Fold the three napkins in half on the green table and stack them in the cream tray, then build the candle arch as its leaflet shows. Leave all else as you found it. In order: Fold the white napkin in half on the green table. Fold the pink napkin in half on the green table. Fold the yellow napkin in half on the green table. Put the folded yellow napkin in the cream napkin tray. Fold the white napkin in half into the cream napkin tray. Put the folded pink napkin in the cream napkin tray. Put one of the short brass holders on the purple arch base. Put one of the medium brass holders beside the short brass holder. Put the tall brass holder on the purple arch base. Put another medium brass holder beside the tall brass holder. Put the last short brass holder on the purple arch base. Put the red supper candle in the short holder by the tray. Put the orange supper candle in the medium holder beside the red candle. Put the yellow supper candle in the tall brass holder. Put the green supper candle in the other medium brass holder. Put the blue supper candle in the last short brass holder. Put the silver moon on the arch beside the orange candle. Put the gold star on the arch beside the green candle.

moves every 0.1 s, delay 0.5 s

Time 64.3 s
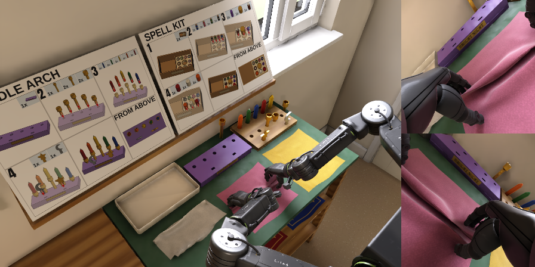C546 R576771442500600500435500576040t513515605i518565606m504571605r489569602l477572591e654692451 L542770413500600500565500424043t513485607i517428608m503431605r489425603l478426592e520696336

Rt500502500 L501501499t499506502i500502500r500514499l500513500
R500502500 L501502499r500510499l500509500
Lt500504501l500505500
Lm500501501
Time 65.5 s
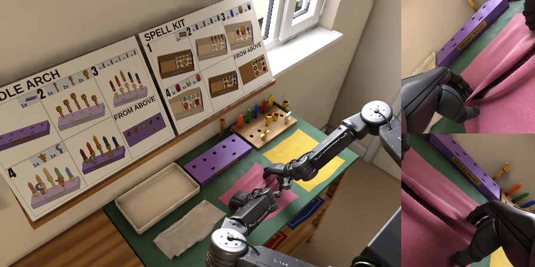C546 R576771442499600500435499576065t512500605i517577606m503579605r489575602l478574592e653692451 L542771413500600500565501424022t513478604i517440605m503448605r489447603l476445593e520696336

Rt501504499m500496500r500493500l499497499 Lt501501499i500503500m500495500r500500499l501501500
R501502500t501501500i500498500m500498500r500498500l500500499 Lt500486502i500506501m500505501r500506500l500505501
Rt500495500i500505500m500501500r500505500l500506499 Lt501469500i500514501m500511501
Rt500491500i500508500m500504500r500509500l500507500 L500502499t500496501i500502500m500503501r500499500l500499500
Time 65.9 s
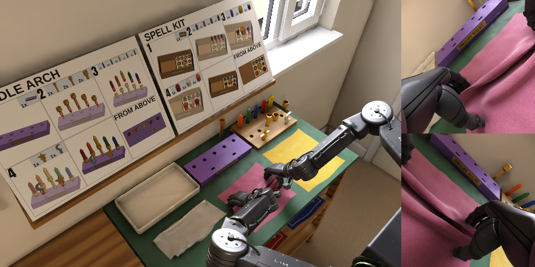C546 R576771442500600500435500576047t512512605i517571606m503573605r489573602l478572593e653692451 L542771413500600500565500424062t512498605i518421605m503426605r489425603l476422591e520696336

Rt500490500i500508500 Lt500489500i500504500m500502500r500501500l500501500
Rt500488500m500504500 Lt501478497i500511499m500505499r500504500l500503500
Rt500488499l500502499 L500502499t501479497l500505500
Rt500489499 Lt501485498i500508499r500505500l500504500
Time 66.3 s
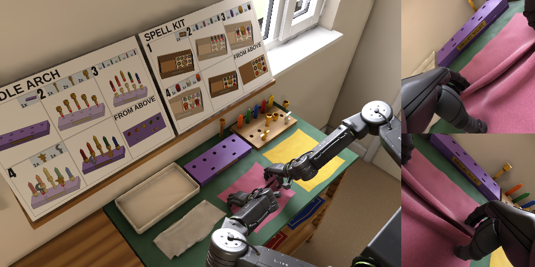C546 R576771442500600500435500576044t512513605i517567605m503572605r489567602l477569592e653692451 L542771413500600500565501424064t513500604i517423606m504423605r489426602l477425591e520697336

R500502499t500496500i500498500m500500501r500499500l501500500 Li500506499m500504500r500506500l500505500
Rt500510500i500497500m500498500r500495500l500495501 L500501499t500504501i500503500m500501501r500502500l500502501
R501502499t501524499i500491500m500495500l500495501 Lt499513502i500498501m500497501r500496500l500497501
R501503499t502535494i500485499m500492499 Lt499518501i500494500m500493500r500492500l501495501
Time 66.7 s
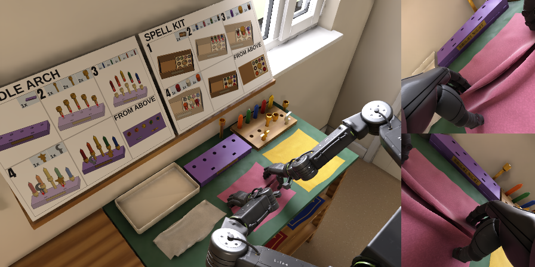C546 R576771442500600500435500576057t513505605i517575605m504575605r489576602l477576591e654692451 L542771413500600500565500424038t513482604i518432606m504431604r489430602l477429591e520696336

Rt502531495i500485499m500491500r500496500l500497500 Lt499517500i500493500m500493500l500494499
R500503500t501516497i500488499m500491500r500492500l500493500 Lt500515499i500493499
Rt499477503i500505500m500504501r500502500l500503500 Lt500513500
R501499499500500500500t499471504i500509500m500509501r500507500l500507500 L501499499t500508500i500496500
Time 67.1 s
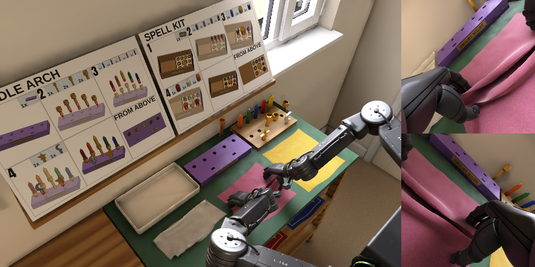C546 R576771442500600500435500576055t512506604i517573605m503574605r489572602l477572592e654692451 L542771413500600500565500424034t513480604i518433605m504433605r489432602l477431592e520696336

Ri500511500m500511500 Lt500499500i500499500m499498501
Rt499487500i500507500m500509500 L500499500t500496500i500501500m499498501
R500500500t499492500i500501500m500503500 Lt500496500i500502500
Rt500494500i500498500m500499500
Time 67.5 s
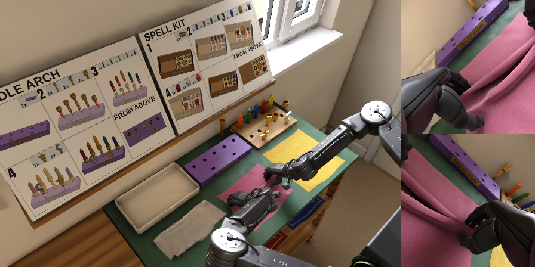C546 R576771442499600500435499576019t514533601i517565605m503564605r489566603l477567592e654692451 L542771413500600500565500424056t513495604i518427605m504428605r489426602l477425591e520696336

Rt500499500
Rt500502500m500498500 Lm500498500
Ri500498500r500499500l500500499 Lt500497500i500502500m500500501r500501500l500501500
Rt500506500i500497500r500495500l500497500 L501501499t500494500i500504500m500501500r500506500l500506500
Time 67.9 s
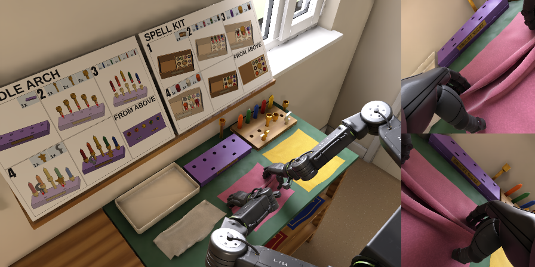C546 R576771442499600500435499576057t513506604i517576605m503576605r489574602l477574592e654692451 L542771413500600500565500424058t513497604i518425605m503427605r489426602l476425591e520696336

R501502499t501521499i500489500m500494500r500494500l500496500 Lt500498500i500502500r500501500l500503501
R501503499t502533494i500483498m500490499r500495500l499497499 L501502499l500499500
R501504500t502529494m500490499r500495500l499498498 Lm500502500
Rt501516496i500491499m500491499r500492500l499494498 L500502500
Rt499480503i500510501m500500501r500501500l500503499 Lm501503500
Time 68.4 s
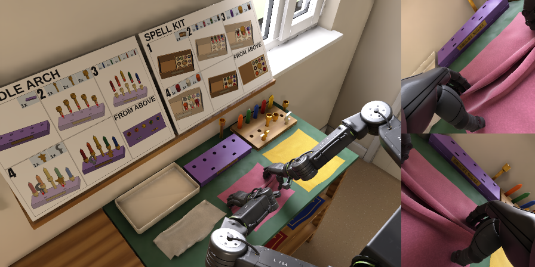C546 R576771442499600500435499576057t512504604i517573605m503574605r489574602l477573592e654692451 L542771413500600500565500424055t513494604i518427605m503427606r489427602l477426591e520696336

R501502499t499473505i500516502m500507502r500507500l501506500 L501502499
R501500500500500500500i500518501m500508501 L501499499500500500500
R500500500t499484501i501515500m500508501 Lm500503500
Rt499486501i501510500m500506501l500502500
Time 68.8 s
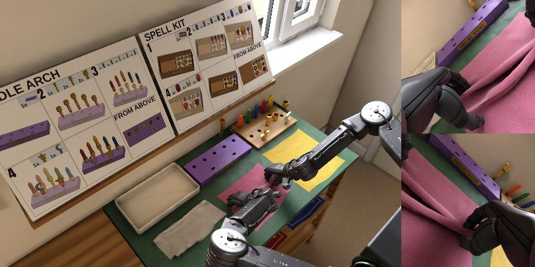C546 R575771443499600501435499576014t514534600i517556604m504566604r489565603l477565592e654692451 L542771413500600500565500424053t513493604i518429605m503427605r489428602l476426592e520696336

Rt499486500i501506500
Rt500488500l499502500
Rt500490499i500496500m499501500
Rt500498500i499494500m499500500 Lm500499500
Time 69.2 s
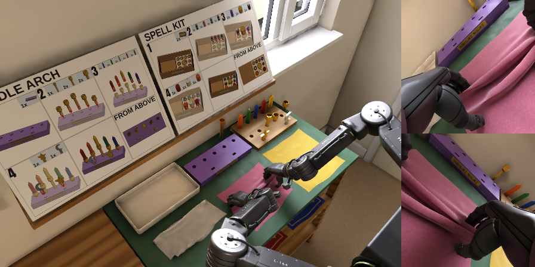C546 R575771443499600501435499576042t513516604i517571605m504572605r489571603l478571592e654692451 L542771413500600500565500424053t513493604i518429605m504427605r489427602l476426592e520697336

Rt500505500m499499500 L500500500t500498500i500501500m500500501r500504500l500504500
Rt500507500i500497500m500498500 L500501500t500492500i500504500m500502500r500508500l500507500
R501502500 L501502500t500498500i500502500m500501500r500502500l500502500
Rt500504500m500497500 L501503500l500498500
